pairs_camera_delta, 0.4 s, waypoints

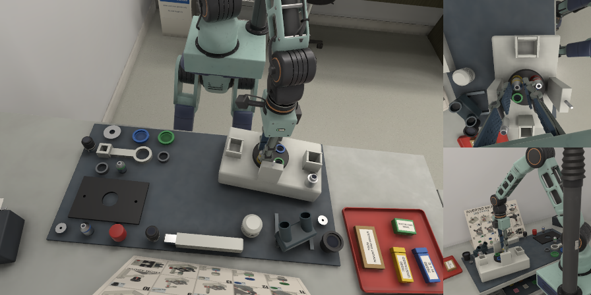R 116 7 762, -5 56 83, -5 -83 56, 28. Base. Camera 767, 5 -56 -83

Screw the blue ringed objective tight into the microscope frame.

position x=+0 y=-6 z=-9 rotation rx=+0.0 ry=-0.2 rz=-0.3 grip=+10
